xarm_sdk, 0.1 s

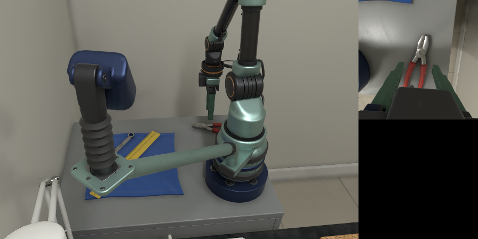R 190 -141 75, -6 5 -100, 62 -78 -8, 53. Camera -267 636 728, 47 -63 -61, -79 -62 3
arm.set_servo_cartesian([189.9, -141.0, 75.3, -175.5, 1.2, 38.5])
arm.set_gripper_position(561)

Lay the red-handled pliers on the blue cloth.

arm.set_servo_cartesian([168.3, -153.3, 73.2, -171.4, 2.4, 32.7])
